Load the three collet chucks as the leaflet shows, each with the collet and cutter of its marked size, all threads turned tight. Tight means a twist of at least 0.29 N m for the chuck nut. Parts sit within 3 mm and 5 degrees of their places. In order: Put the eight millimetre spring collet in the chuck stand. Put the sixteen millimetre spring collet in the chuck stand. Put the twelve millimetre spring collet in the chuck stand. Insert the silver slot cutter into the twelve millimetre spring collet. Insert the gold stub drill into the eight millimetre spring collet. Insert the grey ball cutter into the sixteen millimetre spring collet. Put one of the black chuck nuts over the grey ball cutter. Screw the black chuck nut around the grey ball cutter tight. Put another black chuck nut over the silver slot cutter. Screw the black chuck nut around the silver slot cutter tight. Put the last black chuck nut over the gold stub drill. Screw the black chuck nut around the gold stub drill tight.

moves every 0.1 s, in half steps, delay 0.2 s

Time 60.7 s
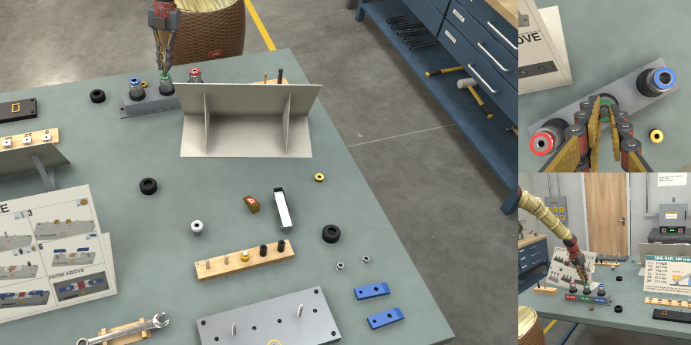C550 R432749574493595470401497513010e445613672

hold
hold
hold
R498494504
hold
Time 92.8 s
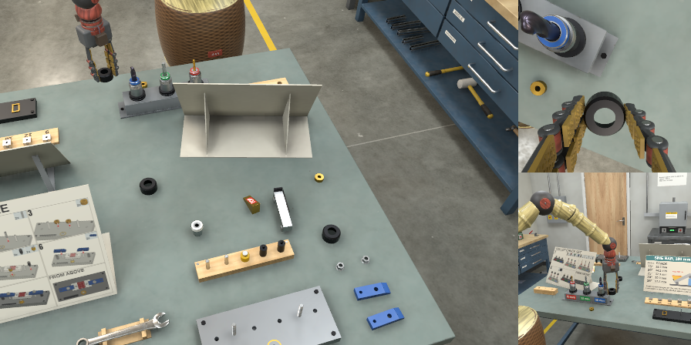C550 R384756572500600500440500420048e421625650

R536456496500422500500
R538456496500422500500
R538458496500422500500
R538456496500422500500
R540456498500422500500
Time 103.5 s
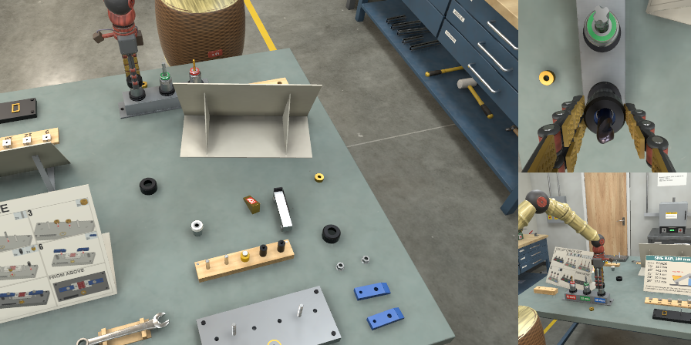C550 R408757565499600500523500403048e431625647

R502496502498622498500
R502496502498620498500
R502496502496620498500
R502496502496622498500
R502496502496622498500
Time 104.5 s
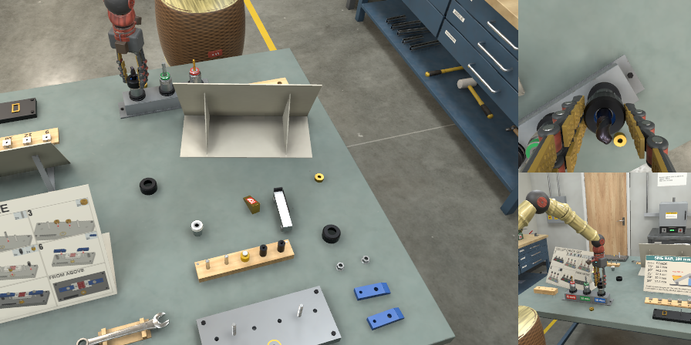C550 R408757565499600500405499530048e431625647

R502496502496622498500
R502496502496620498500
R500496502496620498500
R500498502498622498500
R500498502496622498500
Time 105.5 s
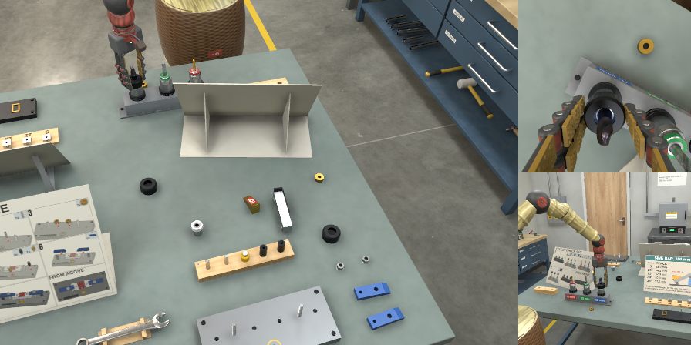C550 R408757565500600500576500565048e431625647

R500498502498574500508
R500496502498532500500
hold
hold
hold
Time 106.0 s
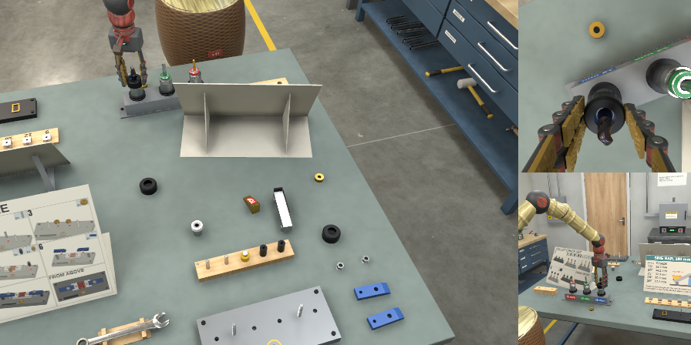C550 R408757565500600500600500496049e431625647

R502496504
hold
hold
hold
R500496504500452500500
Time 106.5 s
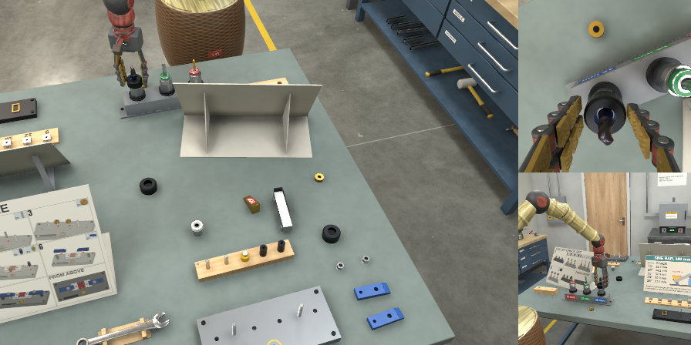C550 R408757565500600499600500496056e431625647

R500496504500406502500
R502496502500380502500
R502498502500378502500
R502498502500378502500
R500496504500380502500
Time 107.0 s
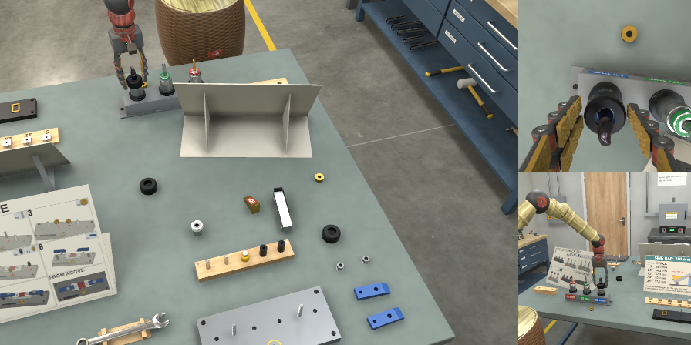C550 R408757565499600499584501555056e431625647

R500496504500380500500
R500496504502378500500
R500496504502378502500
R502496502500378502500
R502496502500380502500
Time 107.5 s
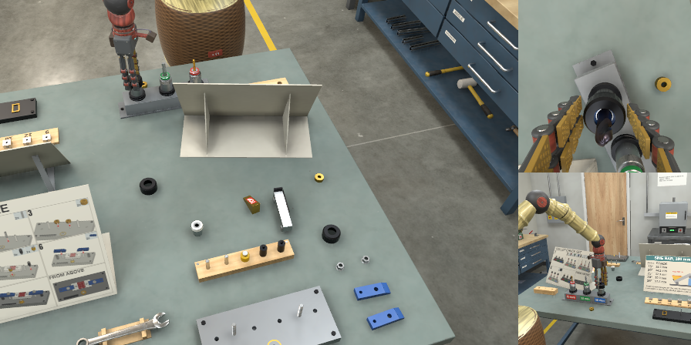C550 R408757565500600500492500600056e431625647

R502496504500380502500
R500496504500378502500
R500498504500378500500
R500498502500380500500
R500496502500380502500
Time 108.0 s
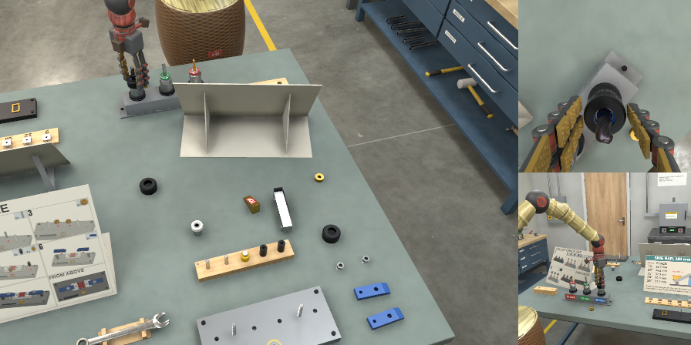C550 R408757565500600499405500532056e431625647

R502496502500378502500
R502496504500378502500
R502496502500380502500
R500496502500380502500
R500496502500378502500
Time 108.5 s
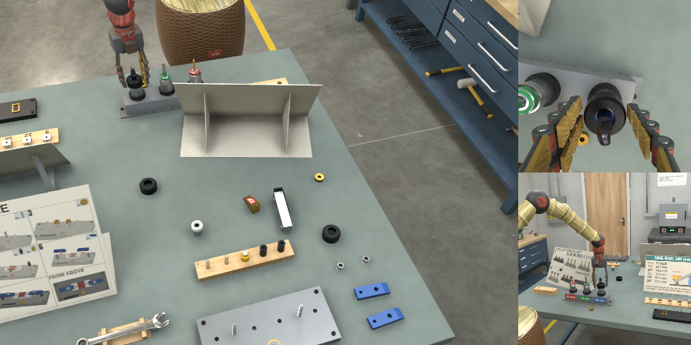C550 R408757565500600499419500441056e431625647

R500496504500378502500
R502496504500380502500
R502496504500388502480
R502498502500426500500
R500496502500468500500
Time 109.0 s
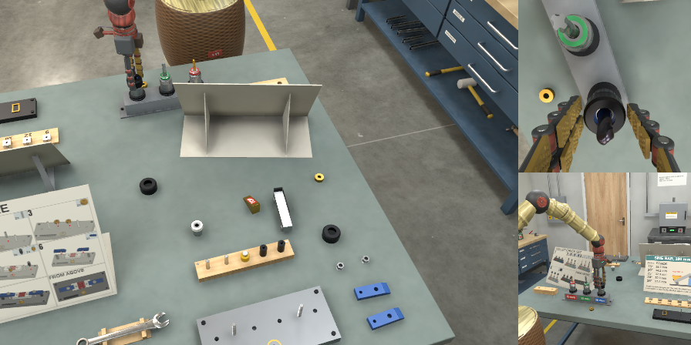C550 R408757565499600500511500401056e431625647

hold
hold
hold
hold
hold
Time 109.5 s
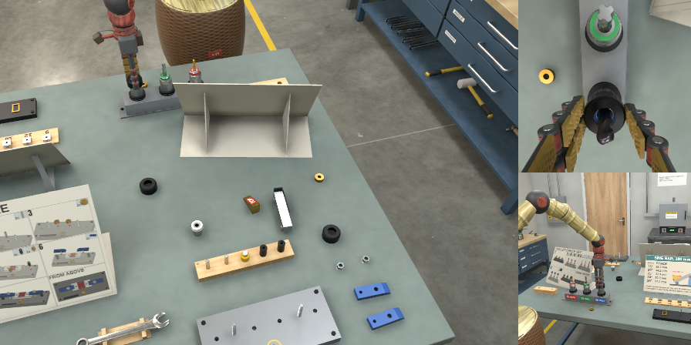C550 R408757565500600500534500406049e431625647

hold
hold
R502496504500548500500
R502498504498596498500
R502498504498620498500
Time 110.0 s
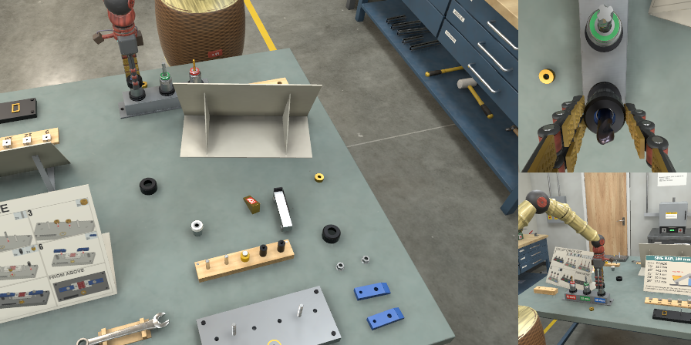C550 R408757565499600500532500405048e431625647

R502498504498620498500
R502498504498622498500
R502498502498622498500
R502498502498622498500
R502498502496622498500
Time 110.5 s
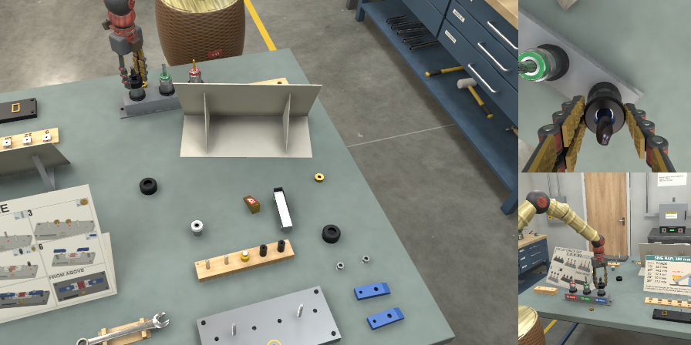C550 R408757565499600500435500424048e432625647

R502498502496622498500
R502498502498622498500
R502498502498620498500
R502498502498620498500
R502498502498622498500
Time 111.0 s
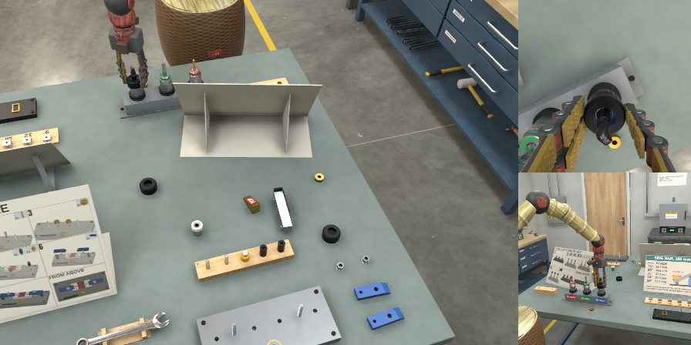C550 R408757565499600500402499520048e431625647

R502498502498622498500
R502498502498622498500
R502498502496622498500
R502498502496622498500
R500498502496622498500
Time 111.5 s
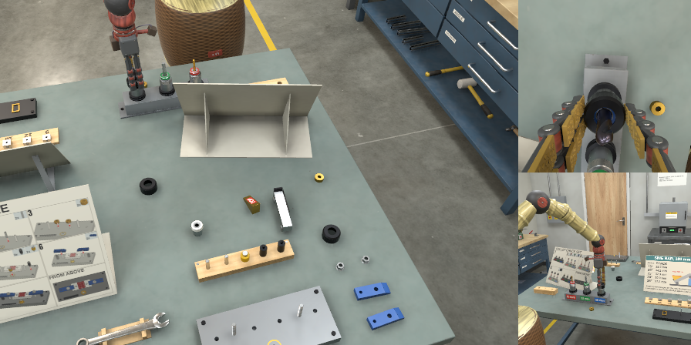C550 R408757565499600501470499595048e431625646

R500498502496622498500
R500498502496622500500
R500498502496622500500
R500498502496620500500
R500498502498620500500
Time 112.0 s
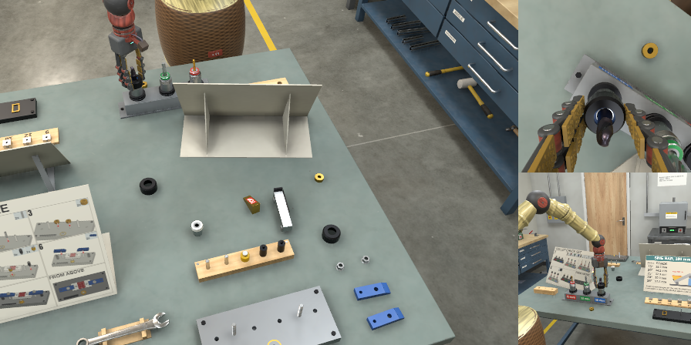C550 R408757565500600501569500573048e431625646

R500498502498614500510
R500498502498576500508
hold
hold
hold
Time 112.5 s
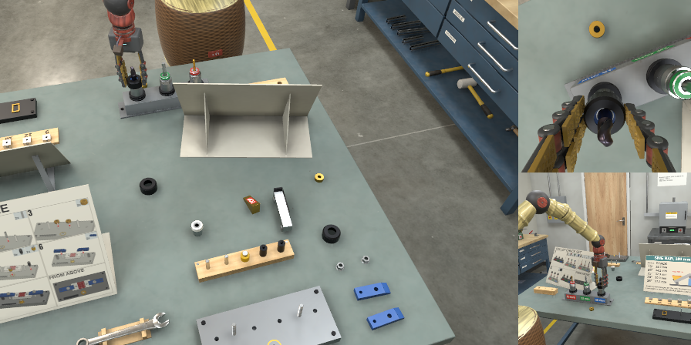C550 R408757565500600500600500495049e431625647

R502494504
hold
hold
hold
R500498502500454502500
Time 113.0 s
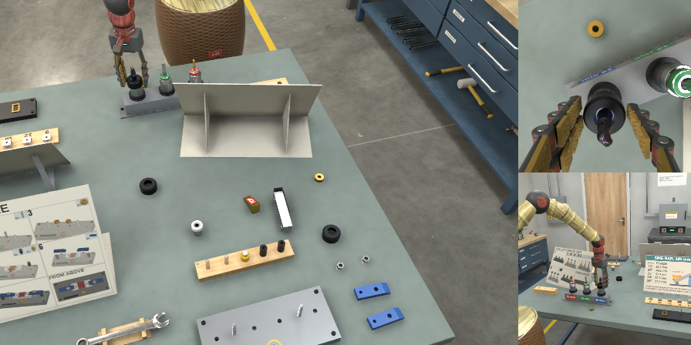C550 R408757565500600499600500495056e431625647

R500496502500406502500
R500496504500380502500
R500496504500380500500
R502496504502380502500
R502496502502378502500
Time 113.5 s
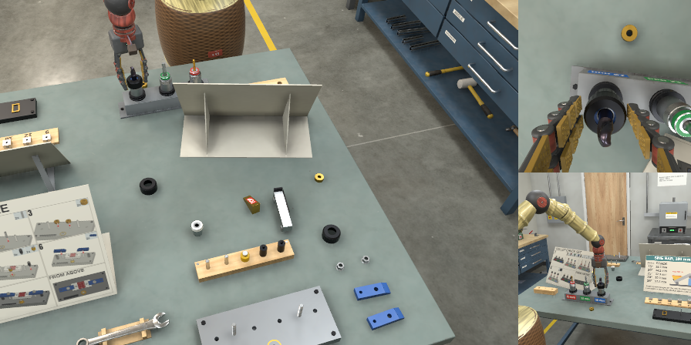C550 R408757565499600499584501554056e431625647

R502496502500378502500
R500496502500378500500
R500496504500380500500
R500496504500380502500
R500496504500380502500
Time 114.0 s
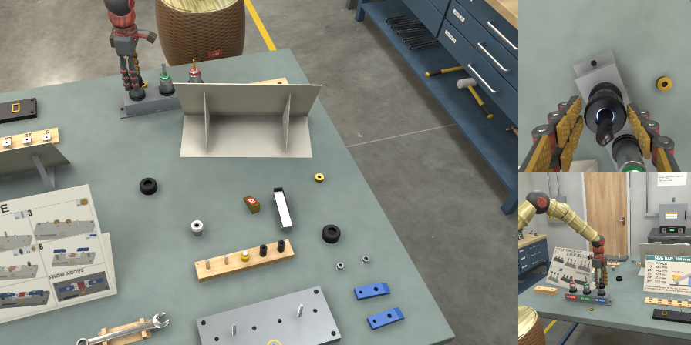C550 R408757565500600499493500600056e431625647

R502496502500378502500
R502498502500378502500
R500498502500378502500
R500496504500380502500
R500496504500380502500
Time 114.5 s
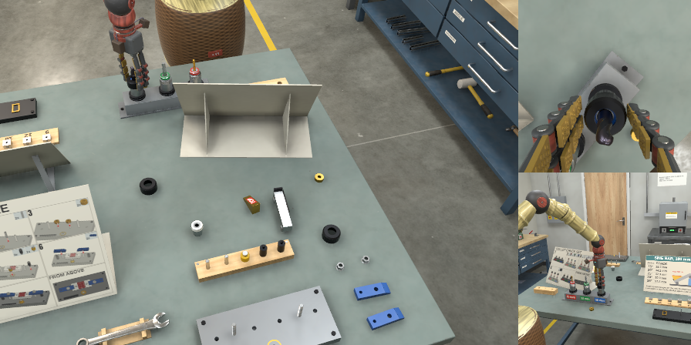C550 R408758565500600499410500543056e431625647

R502496504500378502500
R502496504502378502500
R502496502502380502500
R500496502500380502500
R500496502500378500500
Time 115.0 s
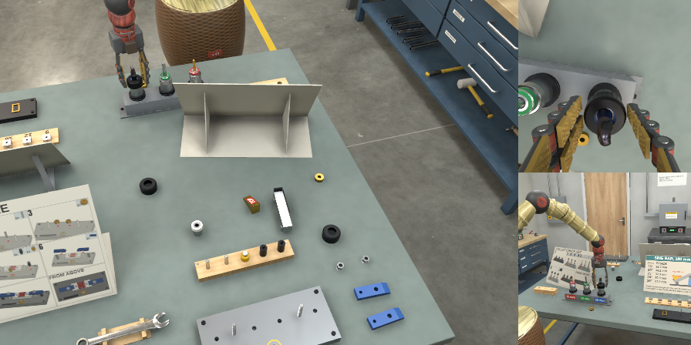C550 R408757565500600500419499442056e431625647

R500496504500378502500
R500496502500380502500
R502496502500388502480
R502496502500426500500
hold
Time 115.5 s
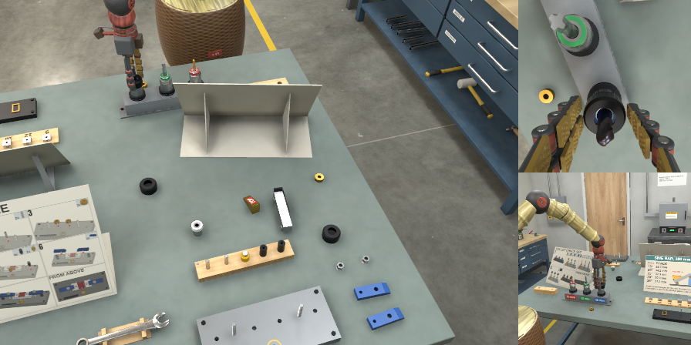C550 R408757565499600500510500401056e431625647

hold
R500496504500500500500
hold
hold
hold
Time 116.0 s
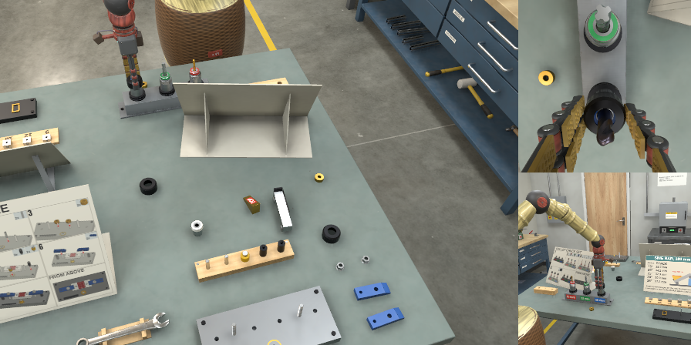C550 R408757565500600500532500405049e431625647

hold
hold
R502496502498546500500
R502498502498594500500
R502498502498620498500
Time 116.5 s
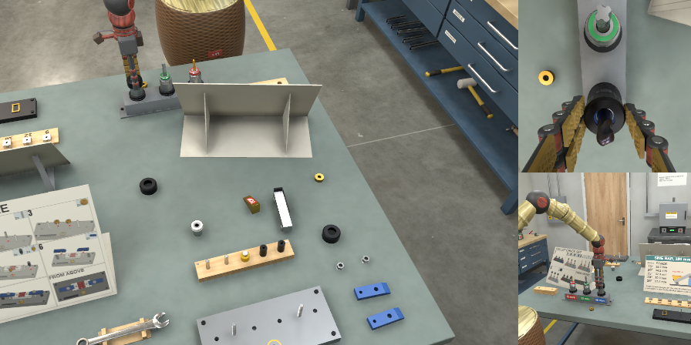C550 R408757565500600500531500405048e431625647

R502498502498620498500
R502498502498622498500
R502498502498622498500
R502498502498622498500
R502498502498620498500
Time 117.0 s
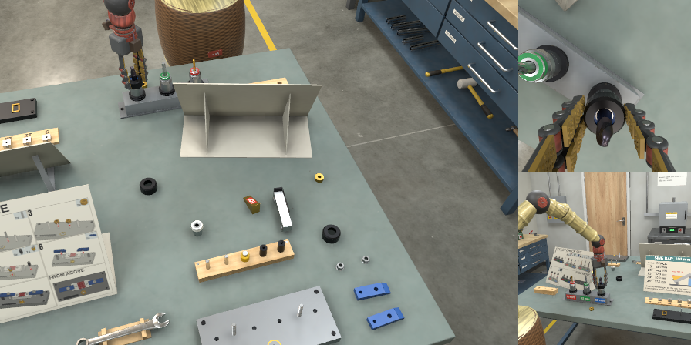C550 R408757565499600500434500425048e431625646

R502498502498620498500
R502498502498622498500
R502498502498622498500
R502498502498622498500
R502498502498620498500
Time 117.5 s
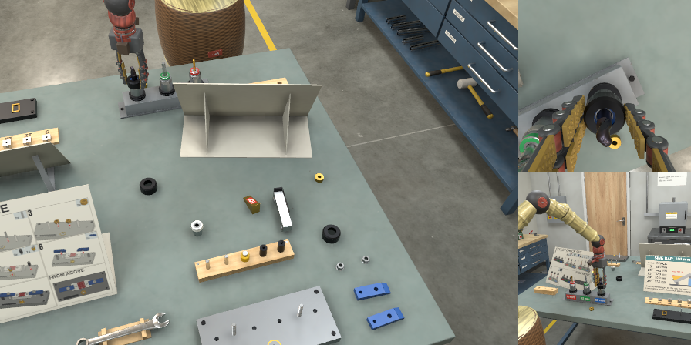C550 R408758565499600500402499521048e431625646

R502498502496620498500
R502498502496622498500
R500498502496622498500
R500498502496622498500
R500498502496622498500
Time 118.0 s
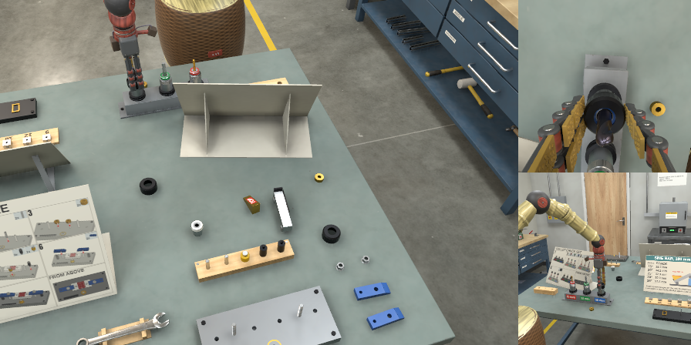C550 R408758565499600501470499595048e431626646

R500498502496622498500
R500498502496620500500
R500498502496620500500
R500498502496622500500
R500498502496622502500
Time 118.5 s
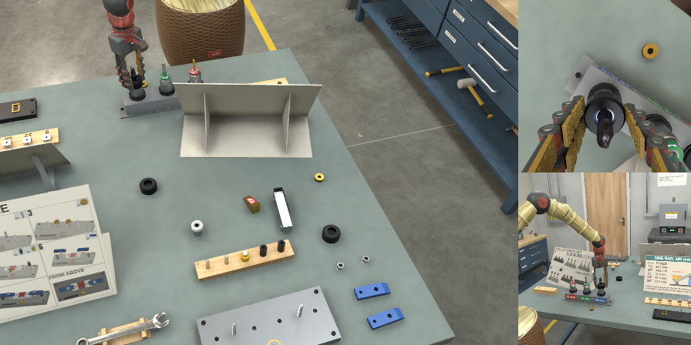C550 R408758565500600501568499573048e431626646

R500498502498614502510
R500498502498574502508
hold
R500498502500504502500
hold
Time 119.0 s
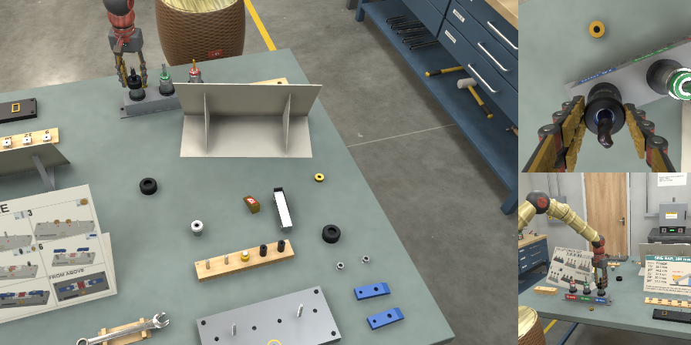C550 R408758565500600499600500496049e431625647

hold
R502494504
hold
hold
hold
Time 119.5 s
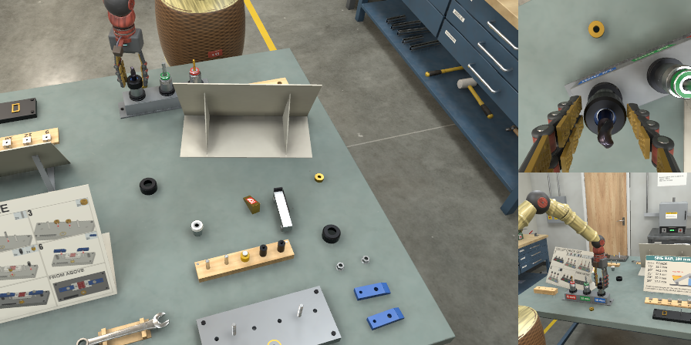C550 R408758565499600500600501496056e431625646

R500498502500454500500
R500496502500406500500
R502496502500380500500
R502496504500378502500
R502496504500378502500
R500496504500378502500
